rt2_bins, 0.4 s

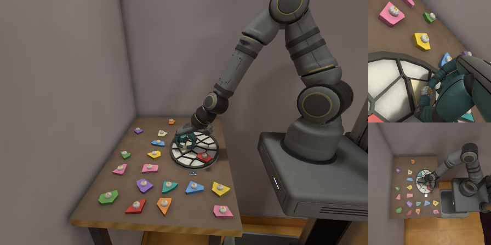R 445 -74 867, -1 0 -100, 98 -19 -1, 7, tips 15 25 90, 15 51 92, 6 37 58. Base. Camera 383 513 1289, 9 -88 -47, -99 -10 -1

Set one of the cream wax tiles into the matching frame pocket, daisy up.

0 131 132 143 128 128 126 206 128 123 128 127 134 128 128 128 128 128 128 128
